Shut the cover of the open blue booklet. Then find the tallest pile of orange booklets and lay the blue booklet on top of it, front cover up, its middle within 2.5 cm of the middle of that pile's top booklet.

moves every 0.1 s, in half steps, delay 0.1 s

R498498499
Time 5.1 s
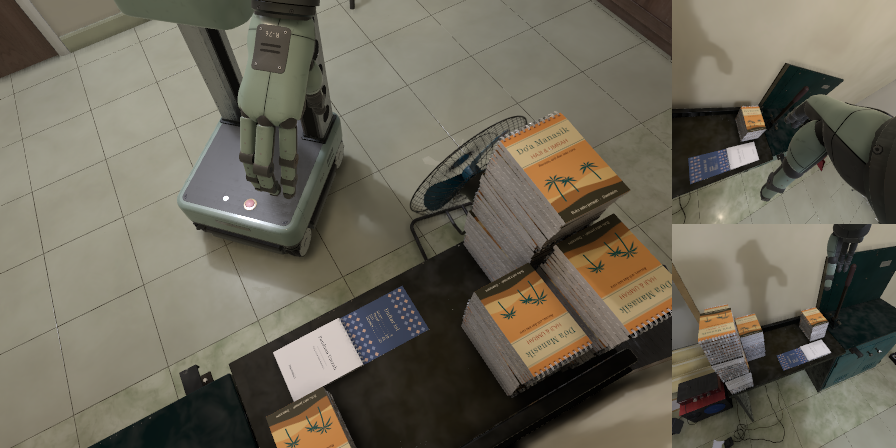C561 R477600330500600500468500405096t515488623i521606624m504606625r487607622e468557377

R498502499
R498512499e500512500
R497526501e499528502
R497542501e499544502
R497556501e500558500
R496556498e500556500
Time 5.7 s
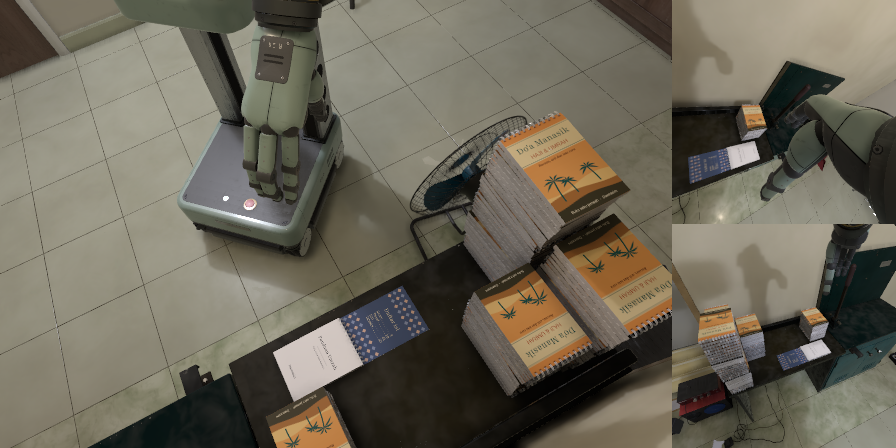C561 R477606330500600500468500405096t515488623i521606624m504606625r487607622e468564377

R496548498e500550500
R496548498e500550500
R498550499e500552500
R498554499e500556500
R498554499e500556500
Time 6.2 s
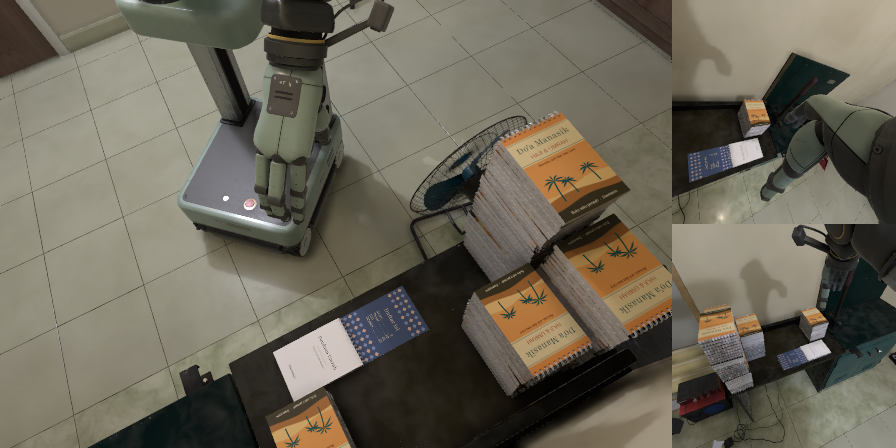C561 R477617330500600500468500405096t515488623i521606624m504606625r487607622e468575377

R497554501e501556503
R497554501e501556503
R497556501e500558500
R498548499e500550500
R498542499e500544500
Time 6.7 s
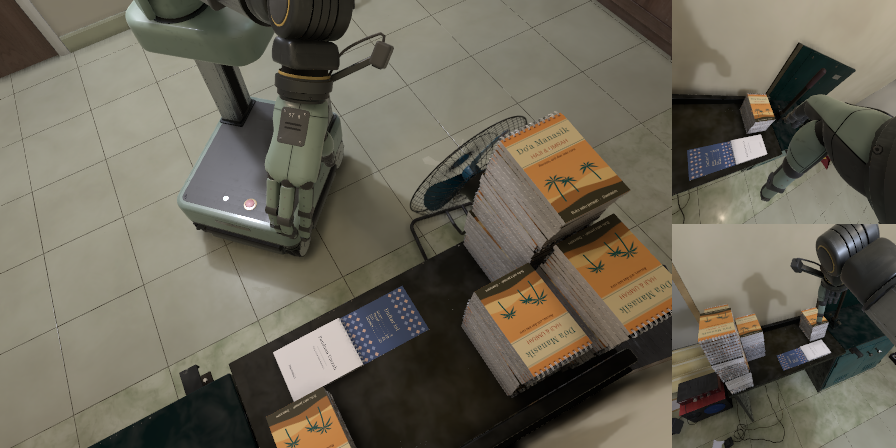C561 R477630330500600500468500405096t515488623i521606624m504606625r487607622e468587377

R496532498e501536498
Re499522497
R498506499
hold
hold
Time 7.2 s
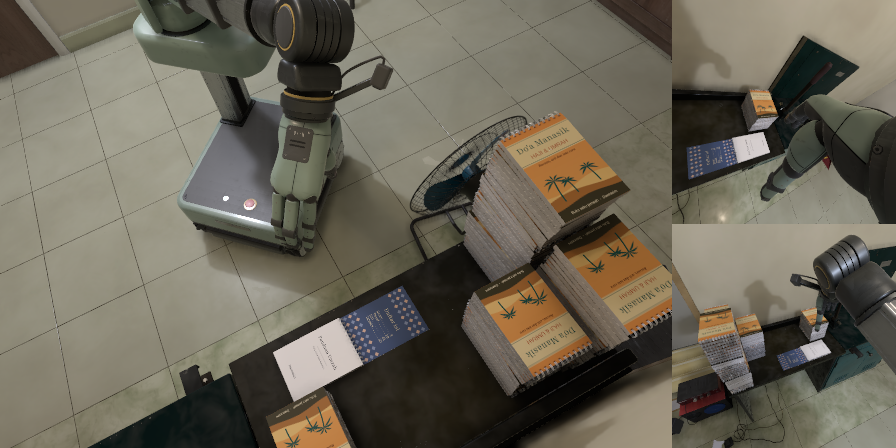C561 R477635330500600500468500405096t515488623i521606624m504606625r487607622e468592377

hold
R498530490501490498500
R497560481503480497500
R496592470504472495500
R496604463504468495500
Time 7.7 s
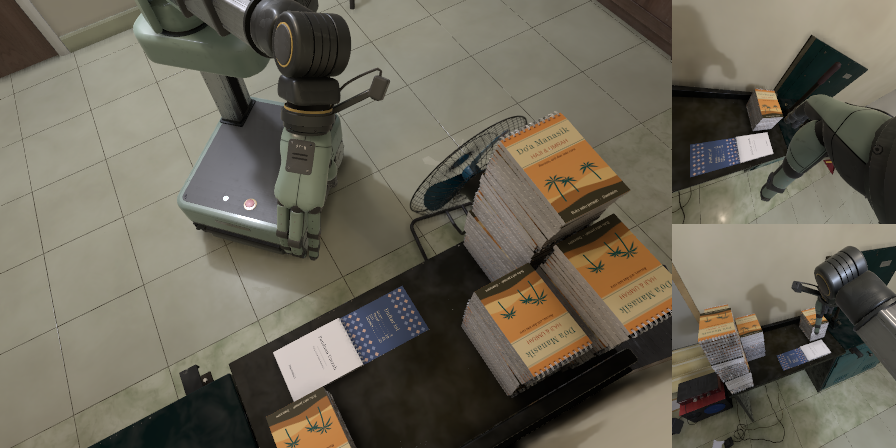C561 R477643328501600502476502403096t515488623i521606624m504606625r487607622e466599374

R497612462504466495500
R497612462504464495500
R496614459505464493500
R496614459505464493500
R495614456505464493500
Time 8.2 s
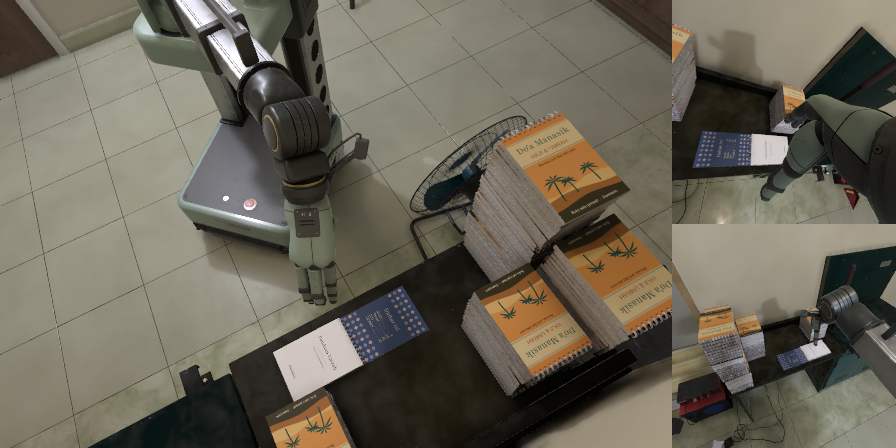C561 R477668319503600506503506400096t515488623i521606624m504606625r487607622e458619365

R497614457504464495500
R496614455504464495500
R496614455504464495500
R497614453505466493500
R497610453505466493500
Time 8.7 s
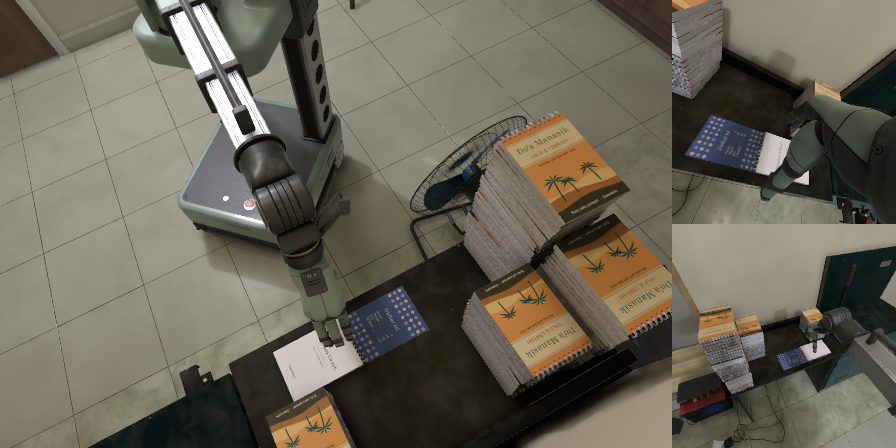C561 R477693310504599511530509405096t515488623i521606624m504606625r487607622e452640352

R497600457502470495500
R498582464502474496500
R497550477502484496500
hold
hold
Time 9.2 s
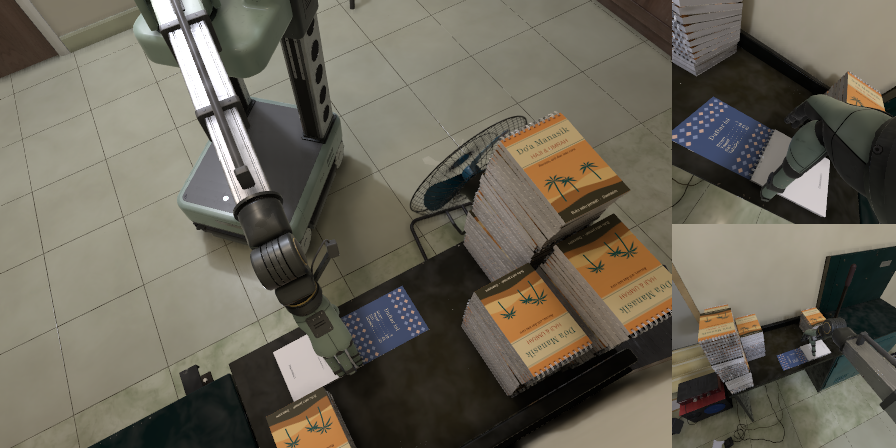C561 R477709303505599514546510412096t515488623i521606624m504606625r487607622e449654341

hold
R497498501
hold
hold
hold
R497496501
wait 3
R492518488
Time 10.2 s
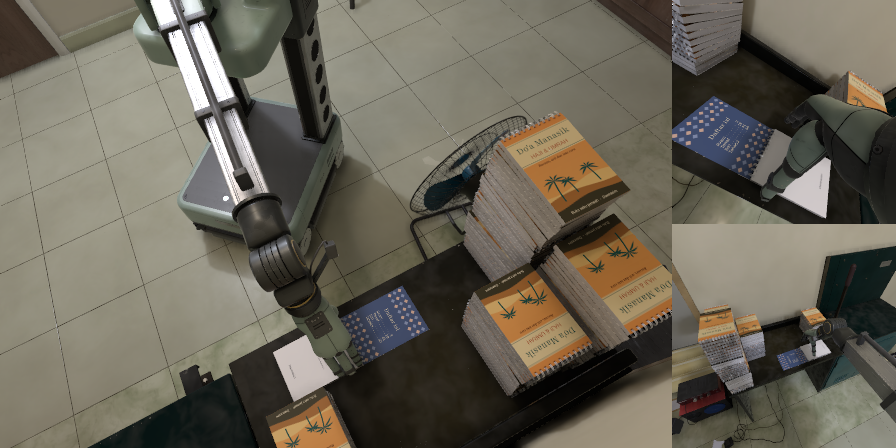C561 R477709303505599514546510412096t515488623i521606624m504606625r487607622e448654342

R486538478500502500500
R485550476
R486548483
R489536495
R489526506500502500500
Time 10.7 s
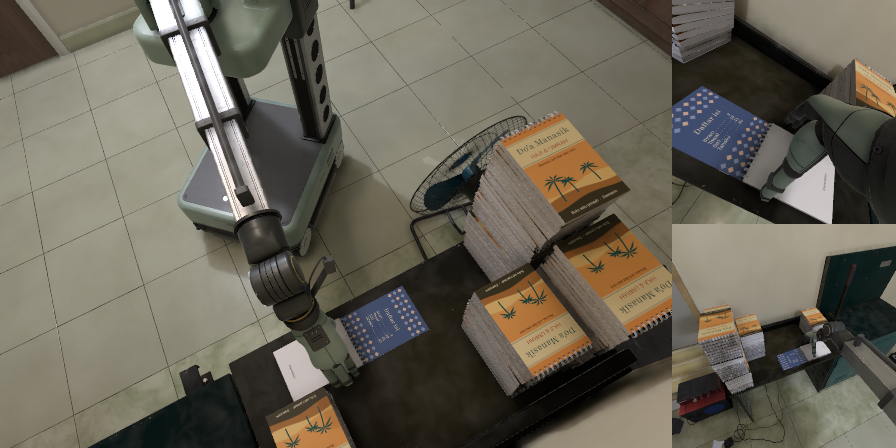C561 R474718299505599514545510411096t515488623i521606624m504606625r487607622e447662338

R484516517500504500500
R477506527
R472500534500506500500
R470498537500508500500
R470498539500508500500
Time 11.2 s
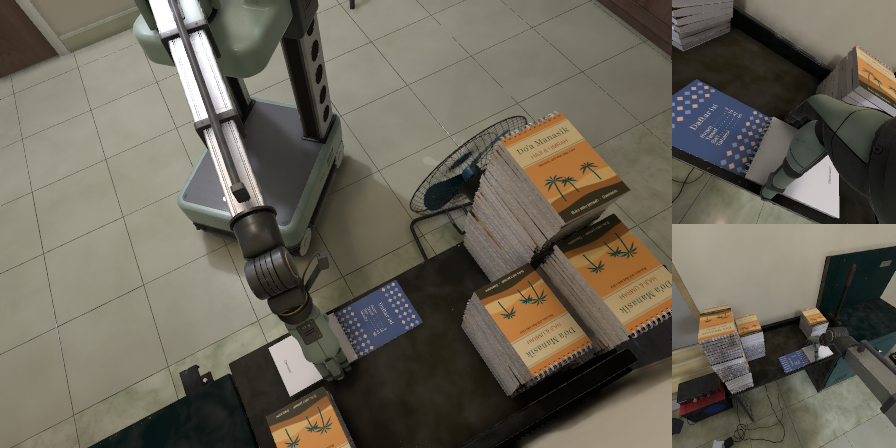C561 R470720305505599514542510410096t515488623i521606624m504607625r487607622e443664344

R470498537500508500500
R471498535500506500500
R475498531500506500500
R482498521
hold
